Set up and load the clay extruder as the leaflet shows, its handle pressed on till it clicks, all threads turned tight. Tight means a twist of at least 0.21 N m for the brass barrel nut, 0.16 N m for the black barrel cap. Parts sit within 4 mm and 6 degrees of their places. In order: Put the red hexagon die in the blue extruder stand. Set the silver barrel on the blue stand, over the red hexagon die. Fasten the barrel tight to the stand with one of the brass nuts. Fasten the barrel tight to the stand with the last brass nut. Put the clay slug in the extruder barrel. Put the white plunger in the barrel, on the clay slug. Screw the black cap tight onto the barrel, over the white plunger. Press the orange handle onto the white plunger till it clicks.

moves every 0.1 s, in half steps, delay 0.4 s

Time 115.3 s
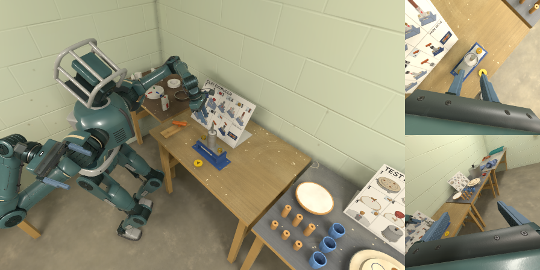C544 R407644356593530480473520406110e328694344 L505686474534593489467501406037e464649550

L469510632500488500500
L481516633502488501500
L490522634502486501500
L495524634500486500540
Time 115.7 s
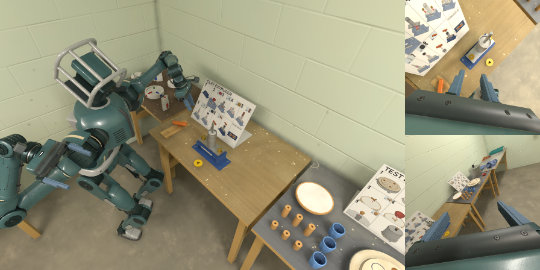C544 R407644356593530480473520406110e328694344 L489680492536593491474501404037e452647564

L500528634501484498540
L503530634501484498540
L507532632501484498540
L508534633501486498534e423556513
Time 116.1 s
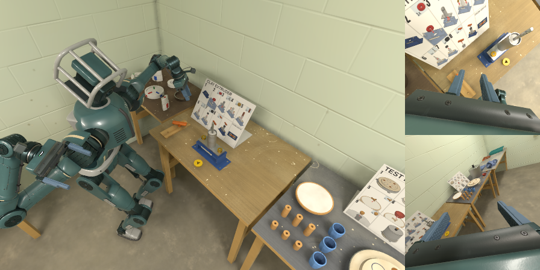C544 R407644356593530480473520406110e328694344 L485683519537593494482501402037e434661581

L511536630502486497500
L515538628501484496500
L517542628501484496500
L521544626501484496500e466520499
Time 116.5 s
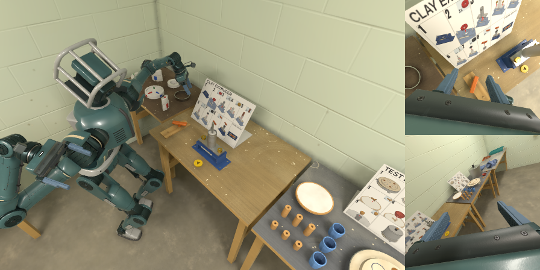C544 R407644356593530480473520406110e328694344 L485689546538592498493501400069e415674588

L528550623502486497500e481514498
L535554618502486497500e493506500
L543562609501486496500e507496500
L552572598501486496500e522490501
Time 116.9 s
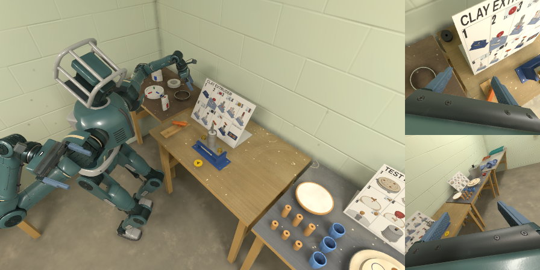C544 R407644356593530480473520406110e328694344 L488697573540591502504501400089e403682589

L565582580501488496500e534482501
L575590560501490496500
L583594539501490496500
L585592523501490496500
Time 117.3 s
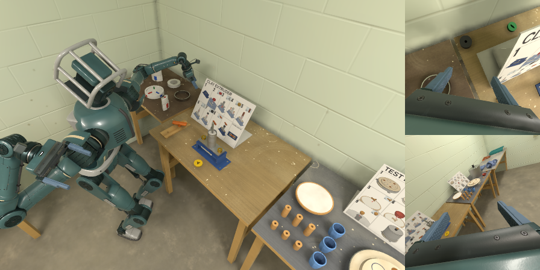C544 R406644356593530480473520406110e328694344 L495710597542591506513501401089e400684589

L576580512
L565566503502494497500
L553550499
L541538498500498497500
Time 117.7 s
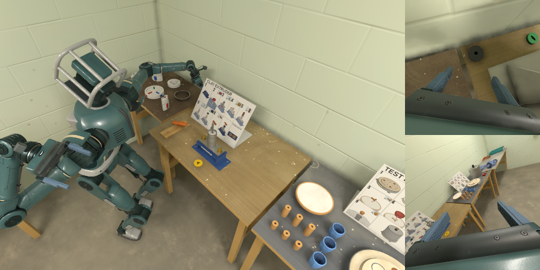C544 R407644356593530480473520406110e328694344 L510728608543590509521500402089e410679589

L524522498
hold
hold
hold
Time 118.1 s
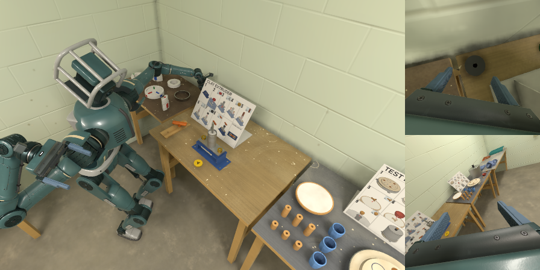C544 R407644356593530480473520406110e328694344 L522742610544589511524501403089e426674586

hold
L506514499
L510530500500498500484
L516540502
L519540502500500500500
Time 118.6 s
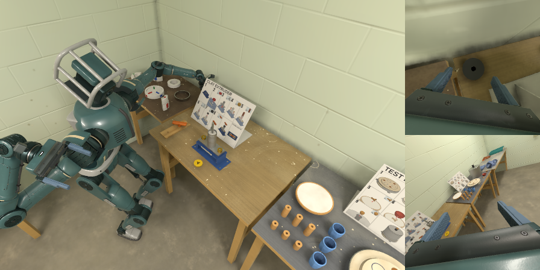C544 R407644356593530480473520406110e328694344 L524743610544589511524500403089e430674584

L516534502
L513526502
L508514503
hold
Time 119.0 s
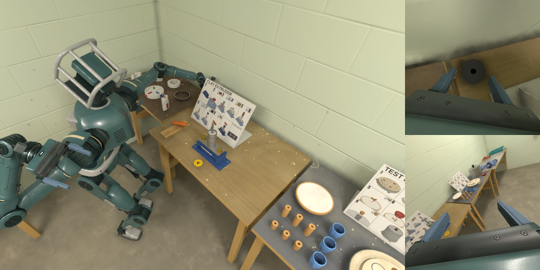C544 R407644356593530480473520406110e328694344 L526750610544589511525500403073e433674583

hold
hold
L500500500500500500481
hold
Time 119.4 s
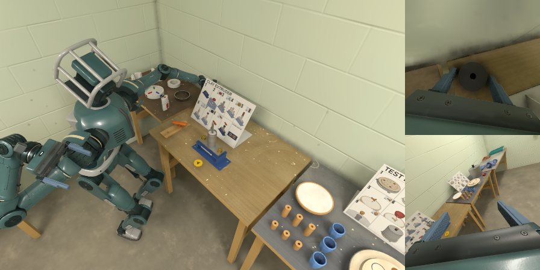C544 R407644356593530480473520406110e328694344 L528754610544589511525500403073e439676580

hold
hold
hold
hold
L500500500500500500493
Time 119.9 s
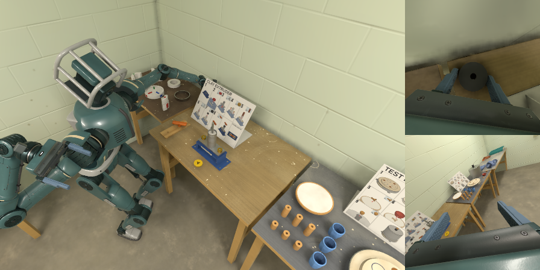C544 R407644356593530480473520406110e328694344 L528754610544589511525500403062e439676580

L500500500500500500504
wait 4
L493482500
L483464500
L458450503500502500500
L430444503
L407438501500504500500
L396430495499506502500
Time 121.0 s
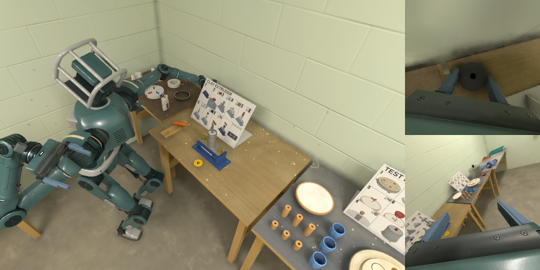C544 R407644356593530480473520406110e328694344 L528753610544589511524500403059e438676580

L394424486499506502500
L396422472499506502500
L406422452499508502500e404536496
L416424432499510502500
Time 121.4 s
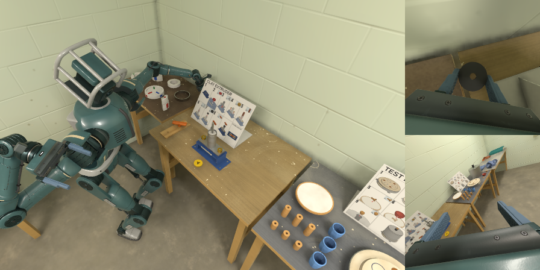C544 R407644356593530480473520406110e328694344 L515742611545589511523500403059e419676588

L430426413499510502500
L442432400499510502500e456510492
L453436388499510502500e479510494
L463440383499510502500e498504499
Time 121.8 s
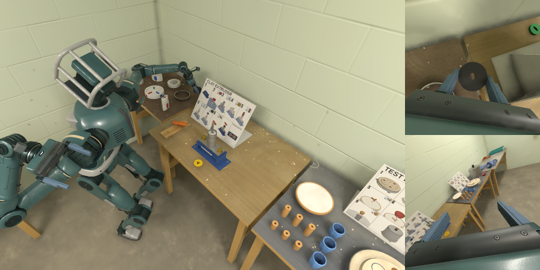C544 R406644356593530480473520406110e328693344 L494725605545589509519500402059e395683589

L471444379499510502500e515496504
L476448375499510502500e532486507
L480448373499510502500e550480510
L484450371498510503500e568474513
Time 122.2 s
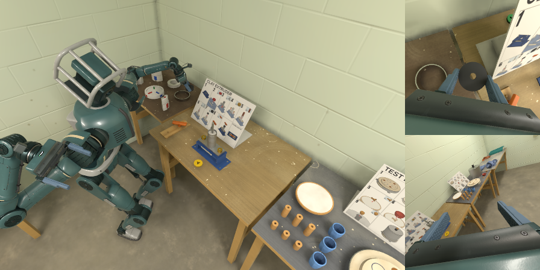C544 R407644356593530480473520406110e328694344 L483713588545589506513500401059e385687587

L488452369496510502500
L491454368497510500500
L493456368499510502500
L496456365499510502500
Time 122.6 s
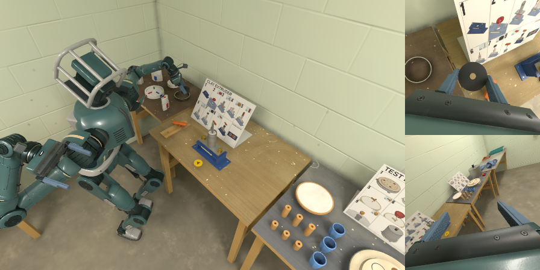C544 R407644356593530480473520406110e328694344 L476700561546589504507501400059e391685588

L500458366499508502500
L505460366499508502500e635414443
L512464370499506502500
L519466370500506500500
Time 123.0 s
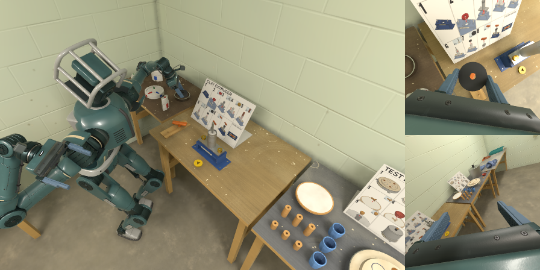C544 R406644356593530480473520406110e328693344 L474690535546589501501500400059e410676589

L533472372
L548478379
L570492392497500500500
L591504411
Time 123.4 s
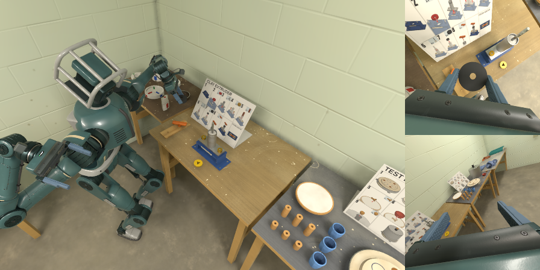C544 R407644356593530480473520406110e328693344 L475681507545589498496500400059e439658578

L611518438e543502439
L619528461e532514457
L610532479e524520471
L593530489
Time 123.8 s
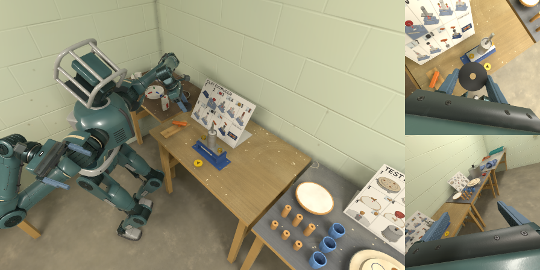C544 R406644356593530480473520406110e328693344 L485677482545589498495500400059e458647557

L571522495
L553516499
L530510503
L512504504501500498500
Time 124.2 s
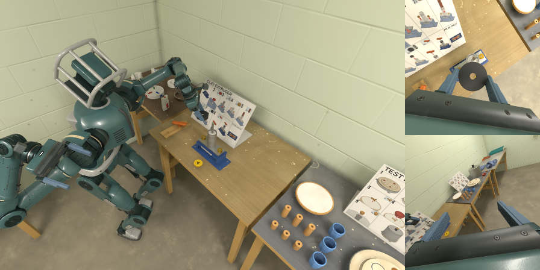C544 R407644356593530480473520406110e328694344 L507682472544590497495500400059e466649546

hold
hold
L500518500
L500534500
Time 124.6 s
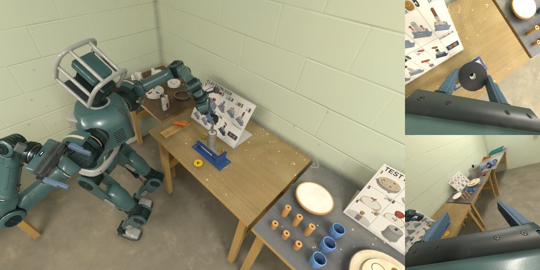C544 R407644356593530480473520406110e328694344 L518686471545589497494499400059e469652543

L500538500
L500532500
L500538500
L500546500
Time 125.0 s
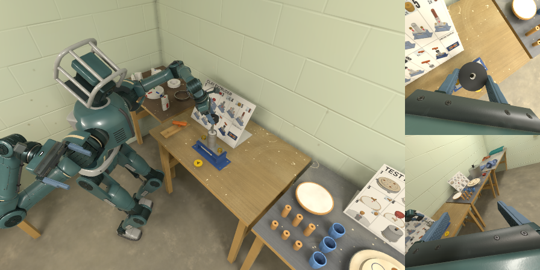C544 R407644356593530480473520406110e328694344 L519687472546589497494500400059e469652543

L500556500
L500558500
L500552500
L500540500
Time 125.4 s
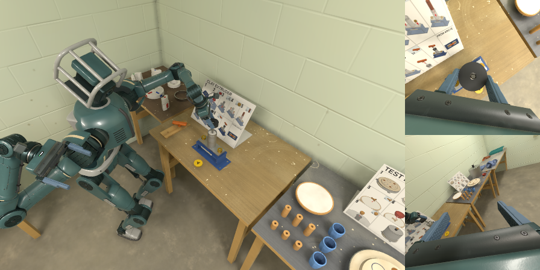C544 R407644356593530480473520406110e328694344 L519695472546589497494500400059e469656544

L500522500
hold
hold
L500506503502500514510e503490490
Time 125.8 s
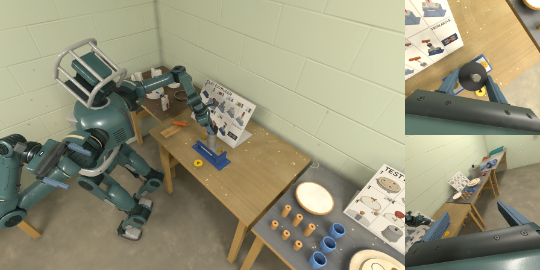C544 R407644356593530480473520406110e328694344 L519706472545589497494500400059e470661545

L500506503503500527509
L502502501502500534500
L500498500502500534500
L500498500503500532500
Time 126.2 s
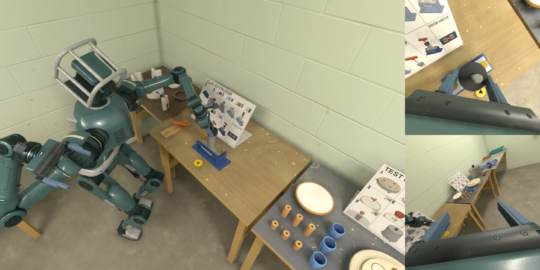C544 R406644356593530480473520406110e328694344 L519708471546589497494499400060e470662545

L500498500502500531500
L500498500502500531500
L497498500502500531500
L498498499500500520500
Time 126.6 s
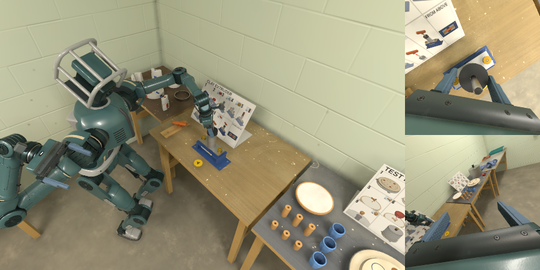C544 R407644356593530480473520406110e328694344 L519709472526597498494500400069e472661541

L500498500500500507500
hold
L500500500501500498488
L500500500
